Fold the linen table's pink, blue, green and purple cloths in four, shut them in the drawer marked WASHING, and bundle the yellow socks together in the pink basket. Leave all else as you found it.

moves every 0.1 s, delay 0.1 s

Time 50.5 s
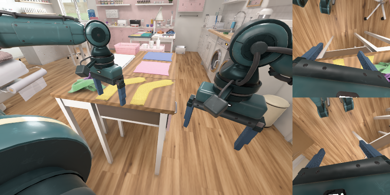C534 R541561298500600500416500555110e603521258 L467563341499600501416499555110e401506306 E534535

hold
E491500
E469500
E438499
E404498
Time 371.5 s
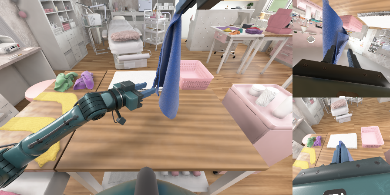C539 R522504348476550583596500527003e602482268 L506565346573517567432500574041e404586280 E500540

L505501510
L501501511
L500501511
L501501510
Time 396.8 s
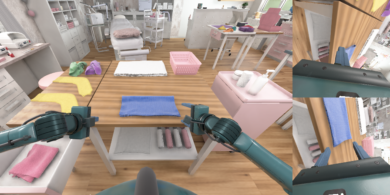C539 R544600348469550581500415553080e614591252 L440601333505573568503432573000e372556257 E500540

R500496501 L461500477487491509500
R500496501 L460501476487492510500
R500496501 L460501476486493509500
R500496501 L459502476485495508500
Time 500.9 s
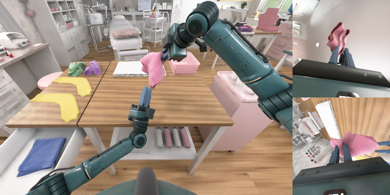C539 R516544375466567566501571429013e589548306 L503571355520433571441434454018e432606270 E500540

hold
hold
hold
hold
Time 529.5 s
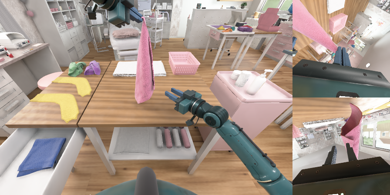C539 R526578360438508578421500438030e601599259 L493512381553545572500415553002e422480280 E500540

R501499500e524478509
Re522478509
Re519478509
Re516479509
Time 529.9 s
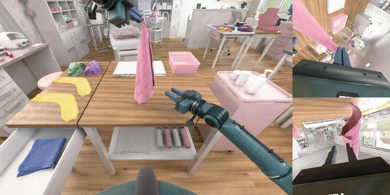C539 R526578360438508578421500438030e610590263 L493512381553545572500415553002e422480280 E500540

Re514480508
R500500500500501500494e511483507
R498499497501503500500e501498501
R496499493501506500500
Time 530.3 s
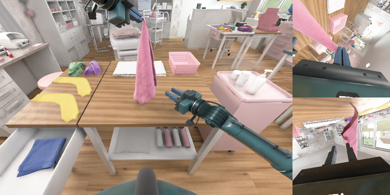C539 R526578360439508579421500439024e613585265 L493512381553545572500415553002e422480280 E500540

R494500489501509501500
R492499488502512501500
R490498489502514501500
R489498491502515501500
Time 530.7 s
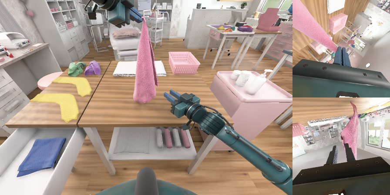C539 R523578356451506587413501451024e602599259 L493512381553545572500415553002e421480280 E500540

R489498494502515501500
R489499497502514501500
R487498499502514501500
R486499501502514500500
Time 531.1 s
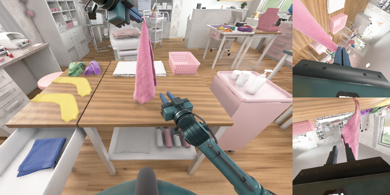C539 R519577354471503596404500471024e581610254 L493512381553545572500415553002e422480280 E500540

R485498503502514500500e450512498
R484499504501514500500e452507500
R487498505501511500500
R490498504501508500500
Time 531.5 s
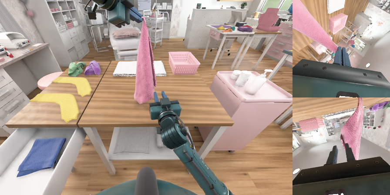C539 R512577355491501600400500491024e562614254 L493512381553545572500415553002e422480280 E500540

R495499502
R498499501501501500500
hold
R500500500500500500500
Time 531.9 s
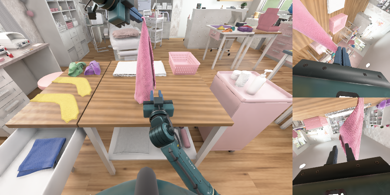C539 R511576356496500600400500496024e558614254 L493512381553545572500415553002e422480280 E500540

hold
hold
hold
hold
hold
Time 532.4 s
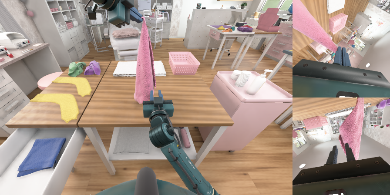C539 R511576356496500600400500496024e558614254 L493512381553545572500415553002e422480280 E500540

hold
hold
hold
hold
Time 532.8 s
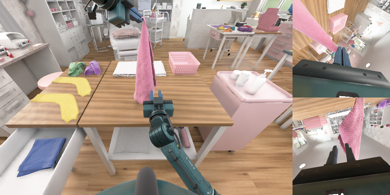C539 R511576356496500600400500496024e558614254 L493512381553545572500415553002e422480280 E500540

hold
hold
hold
hold
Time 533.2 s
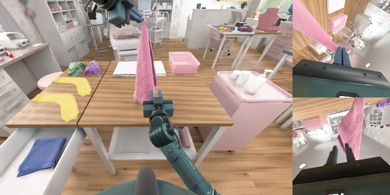C539 R511576356496500600400500496024e558614254 L493512381553545572500415553002e422480280 E500540

hold
hold
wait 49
R505499497499498497526 L500504503500499500500
R511498493497496493500 L499510506499499500500
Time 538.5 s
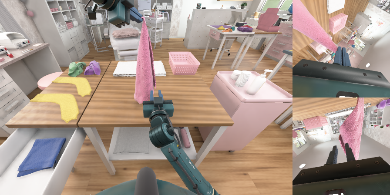C539 R511576356496500600400500496024e560614254 L493512381553545572500415553002e422480280 E500540

R517497491496495490500 L499515509498499501500e499509511
R520497489495494488500 L497518511498498501500e499511513
R520497490494492487500 L497520512498498501500e500511512
R518497492494492486500 L498519511499498501500e500511512
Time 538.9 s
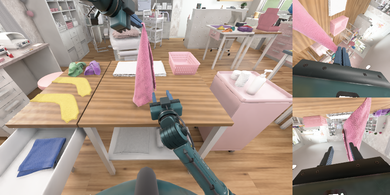C539 R518575351488508599402516487050e574612256 L492519385551547572499416555002e422484285 E500540

R515497495496493486500 L498518510499498501500e500511511
R513498496499493485500 L497518508498499501500e499511510
R512499497500493485500 L497517507e498512510
R512499498501493485500 L497516507499499500500e497512510
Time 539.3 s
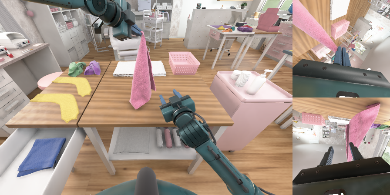C539 R524574349480515597410536475050e589606260 L491526389549550572500418557002e421489289 E500540

R511499499501493485500 L497516507499499501500e497512509
R510498499501493485500 L498515507498499501500e498512509
R509498499501493485500 L498514506e497512509
R509499499501493485500 L498514505498499500500e497513508
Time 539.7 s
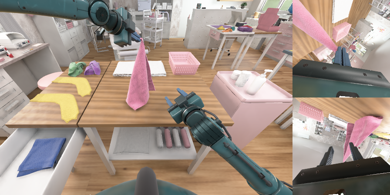C539 R528574348473518595423555468050e602597262 L490533392547551571500419559002e420494293 E500540

R509500499501493485500 L498514505e497513508
R508499499501493485500 L498515506499499501500e499511507
R508499499501493485500 L497515506499499501500
R508499499501493485500 L497515505498499501500
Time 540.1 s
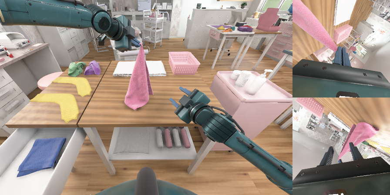C539 R532573348469523592441571462050e611588264 L489539394546553571500420560002e419499296 E500540

R507499499501493485500 L497515505498499501500e499512507
R507499499501493485500 L498517506498499501500e499513507
R507500499500493485500 L497518507
R507500499500493485500 L497518507499499501500
